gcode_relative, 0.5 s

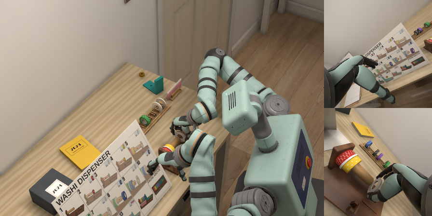R 482 -75 72, 0 0 -100, 97 -25 0, 28, tips 12 11 104, 13 68 105, 5 37 54. L 404 300 317, 0 0 -100, -100 0 0, 81, tips 13 10 103, 18 -89 104, 3 -90 105. Base. Camera 92 1209 1533, 24 -67 -70, -95 -33 -1

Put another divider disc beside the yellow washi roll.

T1 G91 G1 X3.4 Y14.9 Z-1.2 A0.0 B0.0 C0.0 S13.8
T2 G91 G1 X-0.1 Y0.3 Z-0.1
